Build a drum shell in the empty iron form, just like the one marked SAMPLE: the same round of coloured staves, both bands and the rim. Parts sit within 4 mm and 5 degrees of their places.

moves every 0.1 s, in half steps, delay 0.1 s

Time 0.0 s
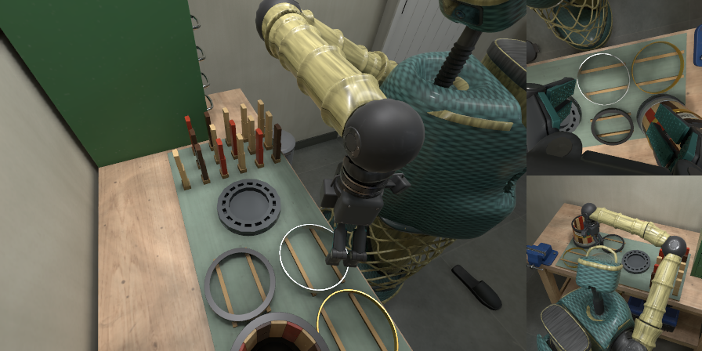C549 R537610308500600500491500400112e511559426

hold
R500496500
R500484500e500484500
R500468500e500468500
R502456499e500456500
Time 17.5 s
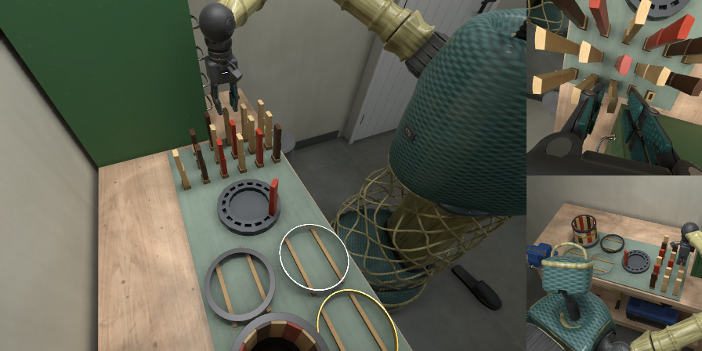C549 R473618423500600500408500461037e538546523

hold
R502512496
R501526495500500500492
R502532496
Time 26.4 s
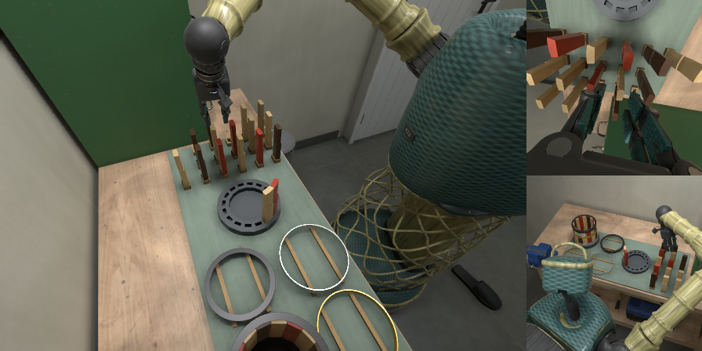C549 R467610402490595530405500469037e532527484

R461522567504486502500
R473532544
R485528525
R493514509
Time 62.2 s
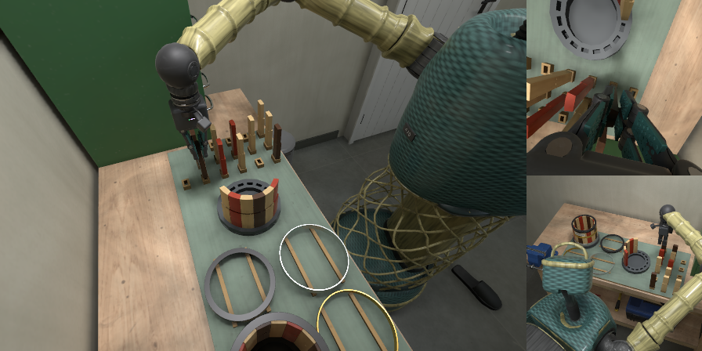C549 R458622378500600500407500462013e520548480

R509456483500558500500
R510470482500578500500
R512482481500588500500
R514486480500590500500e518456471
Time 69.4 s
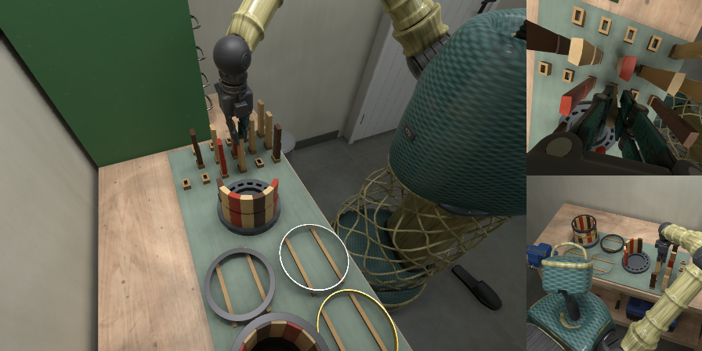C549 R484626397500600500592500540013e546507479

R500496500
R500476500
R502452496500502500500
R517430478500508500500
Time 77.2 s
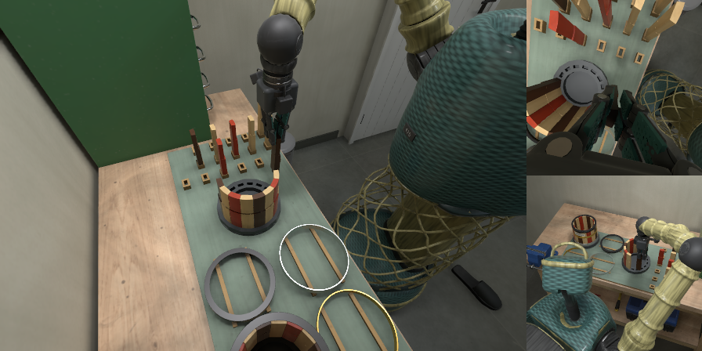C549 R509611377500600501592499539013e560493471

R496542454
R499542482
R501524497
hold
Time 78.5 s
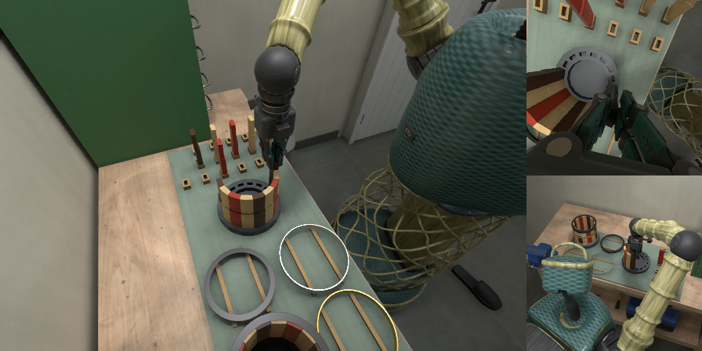C549 R508620367500600500592500538013e554498458

R501504502
R501506502
R500508500
R501510497
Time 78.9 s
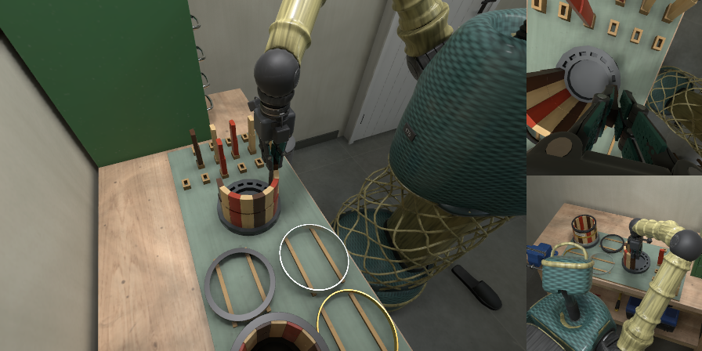C549 R508621367500600500592500538013e553498457

R501510497
R500510500
R500510500
R500510500
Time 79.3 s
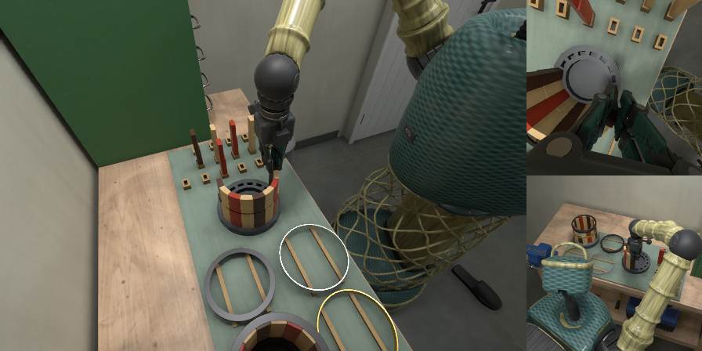C549 R508623367500600500592500538013e552499456

R500510500
R500508500
R500506500
R500500500
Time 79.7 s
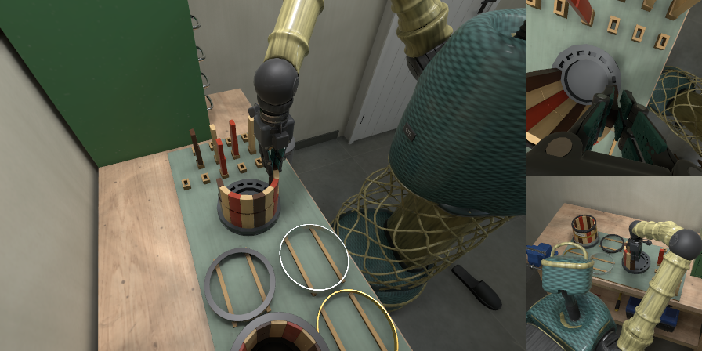C549 R508625367500600500592500538013e552499456

hold
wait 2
R502500499
hold
R502500499500500500514
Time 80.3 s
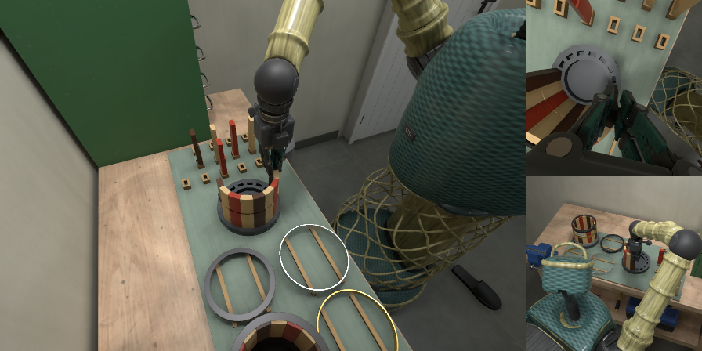C549 R508625367500600500592500538013e552499456

hold
hold
hold
R501488502500500500510
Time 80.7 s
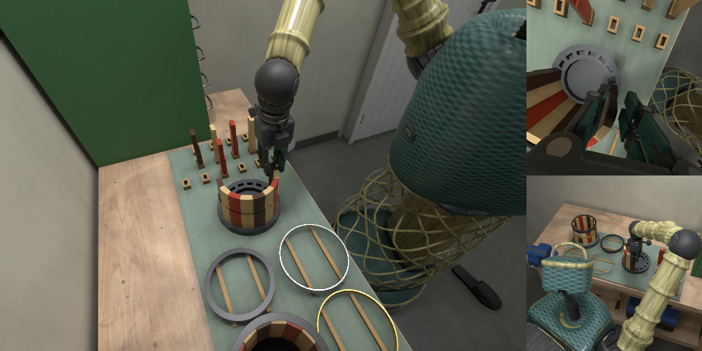C549 R508625366500600500592500538027e552499455

R501456506
R500434523
R496442568
R494466608
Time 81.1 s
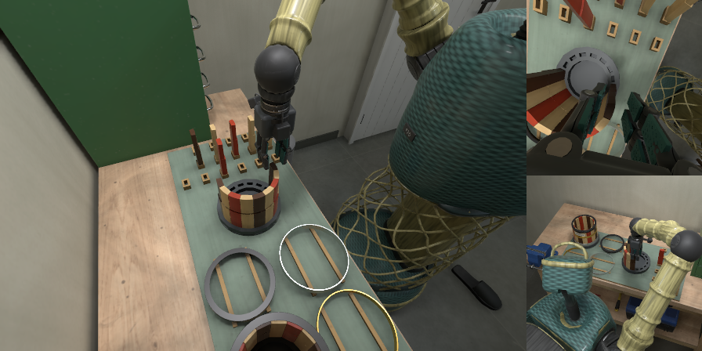C549 R508617369500600500592500538037e555497460

R493488630
R494498631500498500500
R495502629
R495504626
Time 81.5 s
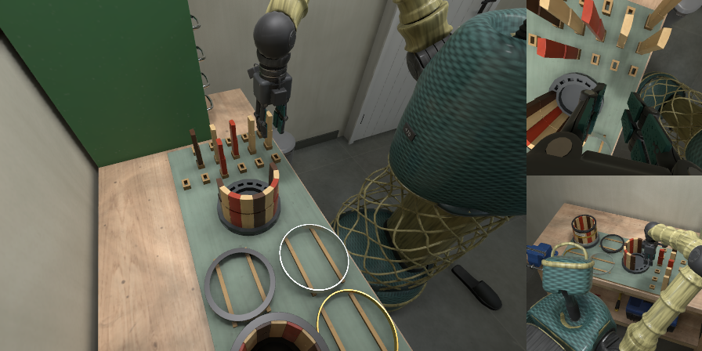C549 R507613394500600499592501539037e561495483

R494508620
R496514603
R497526574
R497530546
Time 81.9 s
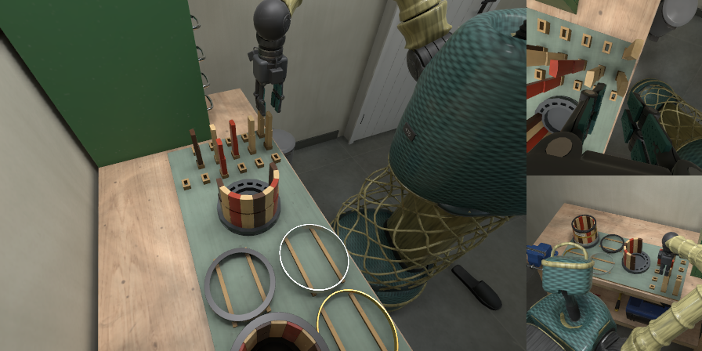C549 R506615419500600499592501539037e568497504

R498520520
hold
hold
hold
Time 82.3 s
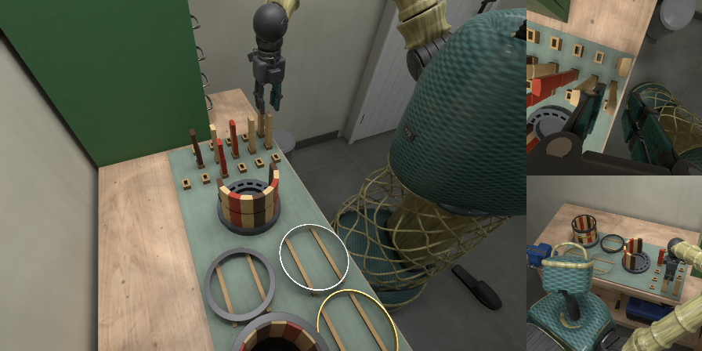C549 R506619425500600499592500539037e568499508

hold
hold
R499500498
hold
hold
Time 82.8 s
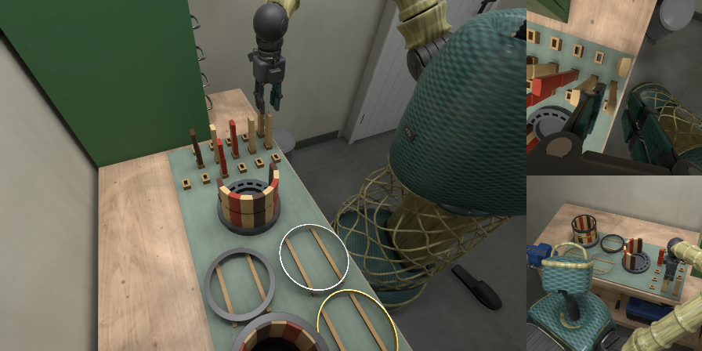C549 R506619425500600500592500539037e568499507

hold
R502512499502500499500
R503524498502500499492
R501532497
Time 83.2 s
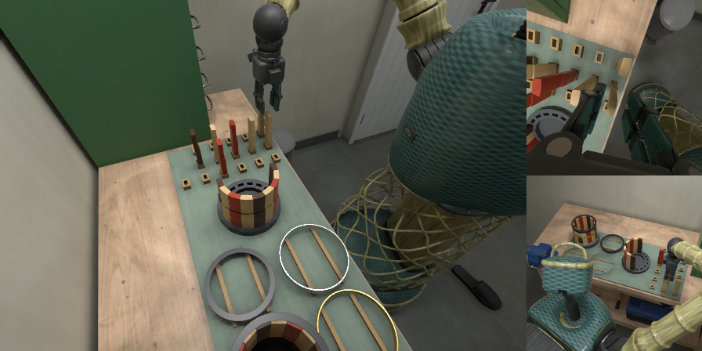C549 R506620425500600500592500539037e567499507

R501530497
R502522499
R500514500500500500478
R500506500
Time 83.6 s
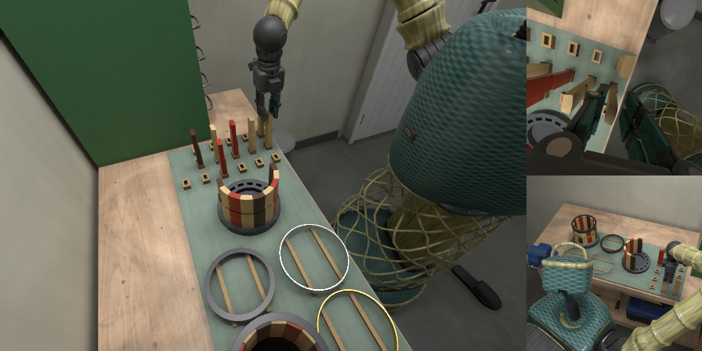C549 R506626425501600500592499539029e564500505

hold
hold
R500498500
R500480500
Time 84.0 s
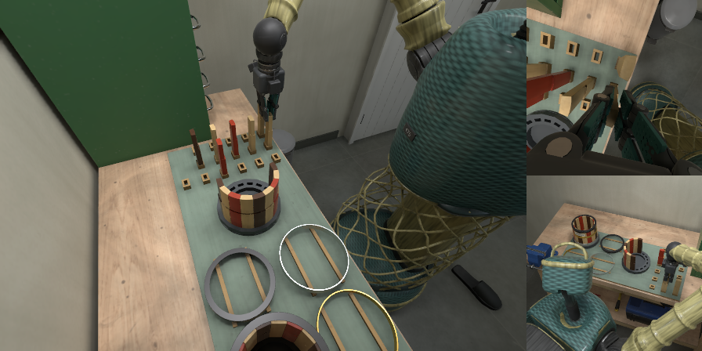C549 R506626425500600500592500539013e564500504

R500458496
R499434479500496500500
R500426456500492500500
R496446423500484500500
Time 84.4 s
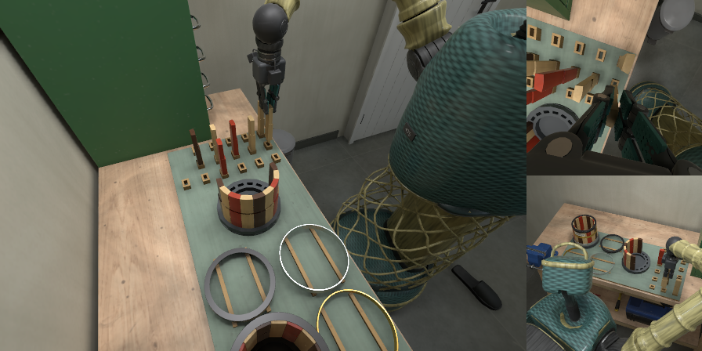C549 R506616422500600500591500541013e567498505

R495472394500476500500
R493492379500472500500
R493500379500472500500
R495502382498472501500
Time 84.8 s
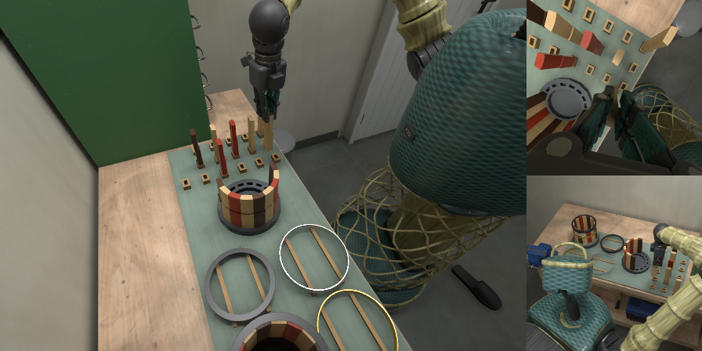C549 R504610400500600501583499556013e562497492

R495506385498472501500
R495520401497478499500
R495534421497486499500
R499540454498494501500
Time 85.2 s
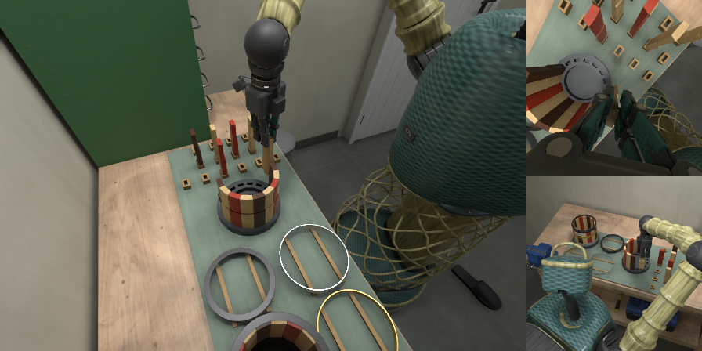C549 R503613377501600501572499570013e552500474

R501540483
R501526497
hold
hold
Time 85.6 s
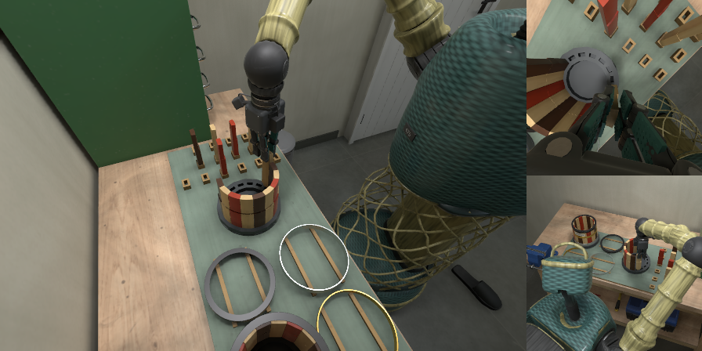C549 R503620373500600500570500571013e548503468

hold
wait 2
R501500497
R502500492
R503500489
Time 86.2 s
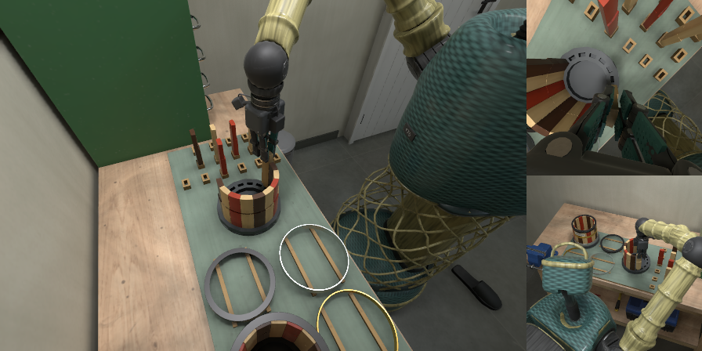C549 R503620373500600500570500571013e548504468

R503500494
R502502499
R500504500
R500506500
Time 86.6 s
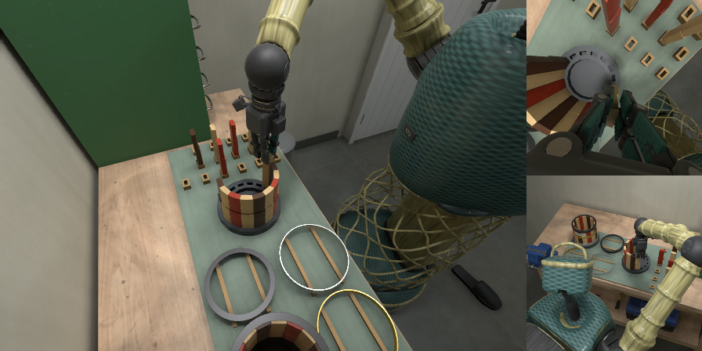C549 R503620372500600500570500571013e548504466

R502508499
R502510499
R500510500
R500510500
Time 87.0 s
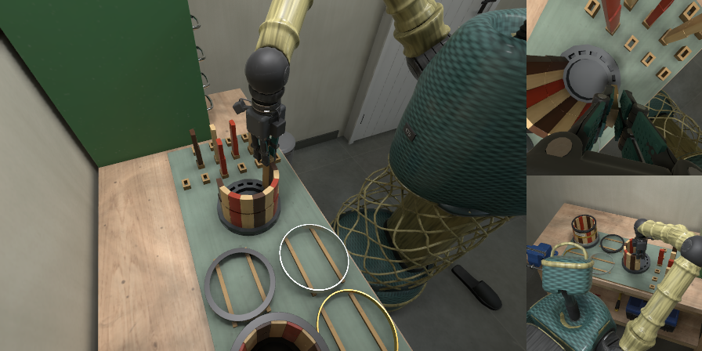C549 R504622371500600500570500571013e547504466

R500510500
R502510499
R502510499
R500508500
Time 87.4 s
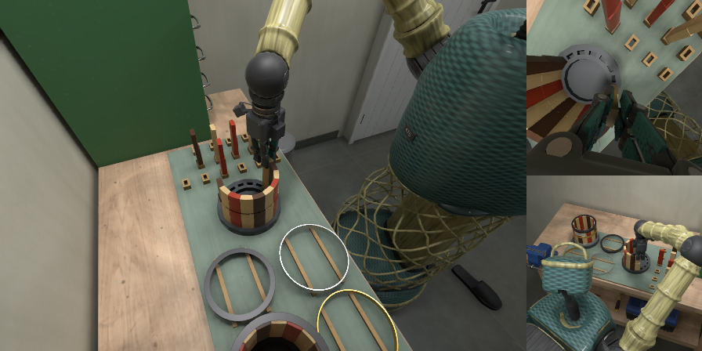C549 R504624372500600500570500571013e546505465

R500504500
R500502500
hold
hold
R500502500500500500514
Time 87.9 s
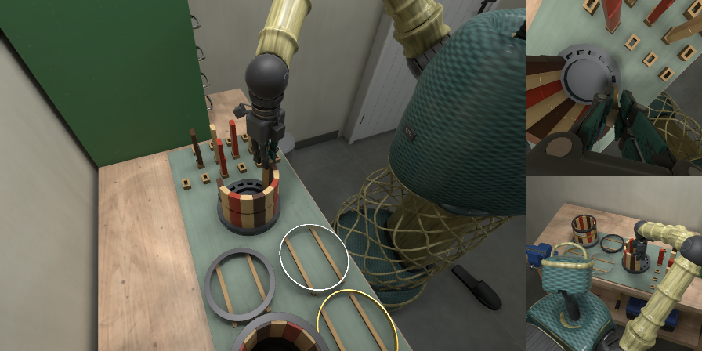C549 R503625372500600500570500571013e546505465

hold
hold
hold
R502484499500500500510
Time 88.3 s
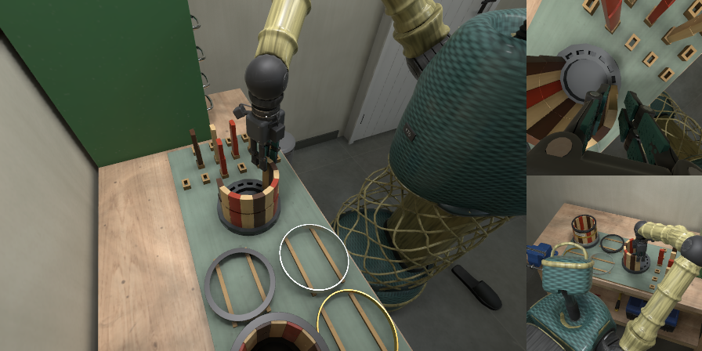C549 R503626372500600500570500571027e546505465

R500454500
R481436511500506500500
R444442531500518500500
R414464546500528500500
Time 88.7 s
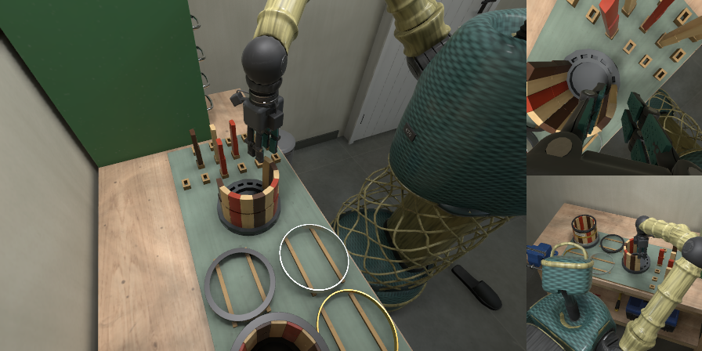C549 R501616373500600500573500569037e548503468

R398488556502536499500
R401504556502538499500
R411510550500534500500
R427518541501526502500
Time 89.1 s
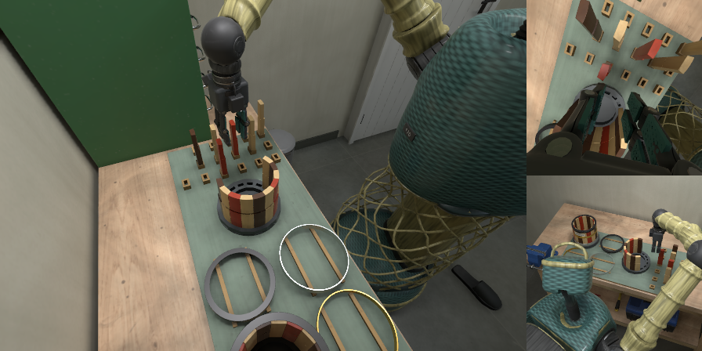C549 R480613385501600500588499547037e546506472

R447530529501514502500
R471528515
R490516506
hold
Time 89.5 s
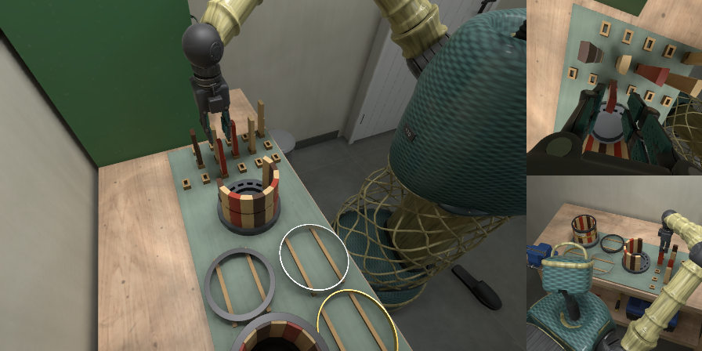C549 R470619390501600500592499539037e542511473

hold
hold
hold
R500512500
R499524498498502501492
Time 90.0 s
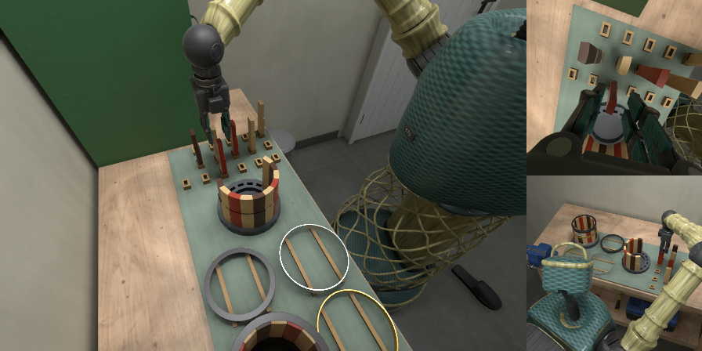C549 R470619390500600500592499539037e542511473

R499530498
R500530500
R500522500
R500514500501500502478
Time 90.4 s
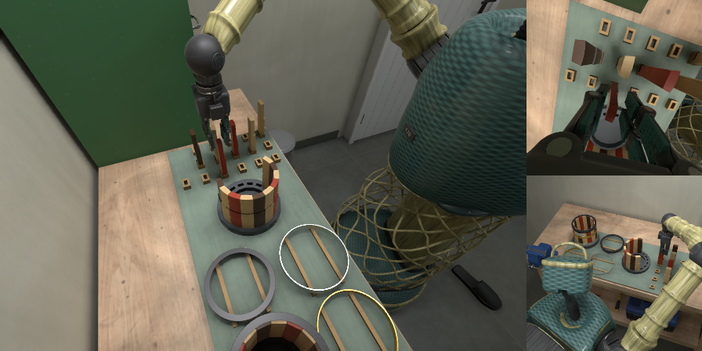C549 R470625391500600500592500539029e540513472

R500506500
R502502499
hold
R502498499
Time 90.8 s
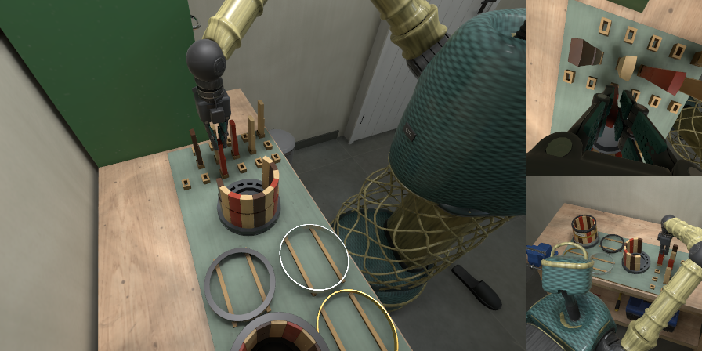C549 R470626391499600500592501539013e539513472

R502478499
R503452498499496498500
R522428487500478500500
R545424474500456500500
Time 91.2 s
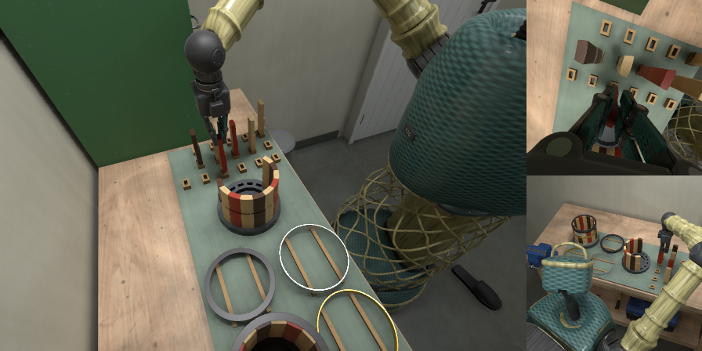C549 R470620390500600500591500541013e541512473

R572446457502432499500
R591480446502416499500
R590510447502420499500
R579528456499436498500
